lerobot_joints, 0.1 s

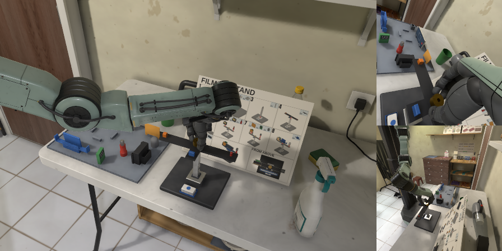R joints 50 55 39 37 -98 -95, 596 -428 200, 0 -1 -100, 65 76 -1, 25, tips 19 33 149, 30 77 150, 9 77 150, -13 48 79. Torso joints 673. Camera -86 -783 862, 68 39 -62, 51 -86 2
{"j1.pos": 49.7, "j2.pos": 55.1, "j3.pos": 38.5, "j4.pos": 36.5, "j5.pos": -98.2, "j6.pos": -95.1, "grip.pos": 22, "thumb_x.pos": 19.4, "thumb_y.pos": 32.8, "thumb_z.pos": 148.9, "index_x.pos": 30.3, "index_y.pos": 76.7, "index_z.pos": 150.0, "middle_x.pos": 8.6, "middle_y.pos": 77.2, "middle_z.pos": 149.7, "ring_x.pos": -13.3, "ring_y.pos": 48.2, "ring_z.pos": 79.4, "t1.pos": 673.3}

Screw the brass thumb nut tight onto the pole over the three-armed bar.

{"j1.pos": 49.7, "j2.pos": 55.1, "j3.pos": 38.5, "j4.pos": 36.6, "j5.pos": -98.1, "j6.pos": -95.1, "grip.pos": 19, "thumb_x.pos": 19.5, "thumb_y.pos": 31.1, "thumb_z.pos": 148.7, "index_x.pos": 30.3, "index_y.pos": 71.7, "index_z.pos": 150.0, "middle_x.pos": 8.6, "middle_y.pos": 72.2, "middle_z.pos": 149.7, "ring_x.pos": -13.3, "ring_y.pos": 48.9, "ring_z.pos": 78.7, "t1.pos": 673.3}
